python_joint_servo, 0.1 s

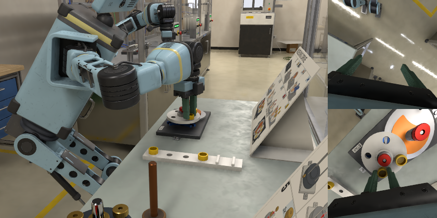R joints 114 67 -73 120 -90 98 -83, 447 -321 66, 2 0 -100, 70 72 2, 26. L joints 151 59 -94 124 -68 98 -115, 406 261 176, 0 1 -100, 0 100 1, 110. Torso joints 308. Base. Camera 310 -1318 422, 5 95 -32, 100 -5 -1
right.servo_j([1.992, 1.165, -1.277, 2.101, -1.567, 1.714, -1.443])
right.gripper.move(0.026)
left.servo_j([2.630, 1.033, -1.648, 2.157, -1.185, 1.719, -1.999])
left.gripper.move(0.110)
torso.move(0.308)
base.move(0.000, 0.000, 0.000)

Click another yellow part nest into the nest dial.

right.servo_j([1.982, 1.164, -1.283, 2.099, -1.576, 1.705, -1.446])
right.gripper.move(0.016)
left.servo_j([2.629, 1.031, -1.648, 2.154, -1.186, 1.719, -2.000])
